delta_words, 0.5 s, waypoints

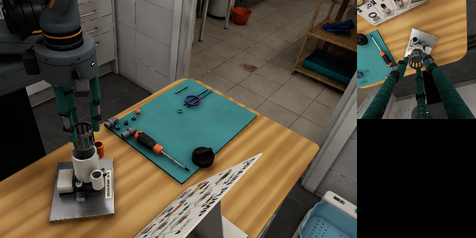R -174 450 473, 1 100 0, -32 1 -95, 45. Base. Camera 672, 5 65 75, 100 -8 0

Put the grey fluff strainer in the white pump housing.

R left 3 down 11 near 2 cw 3 tipleft 1 close 4
